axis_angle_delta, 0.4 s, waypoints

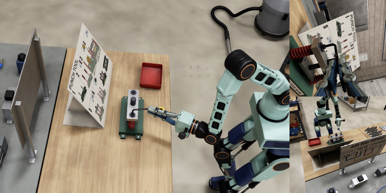R 592 61 1053, 91 -41 -2, 3 1 100, 6. Base. Camera 740 1086 2410, -6 -63 -77, -100 0 8

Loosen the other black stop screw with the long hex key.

position: 0.4 -2.3 0.0; rotation: 0.00 -0.01 1.00 10.9; gripper: 0.0
base: 0.0 0.0 0.0
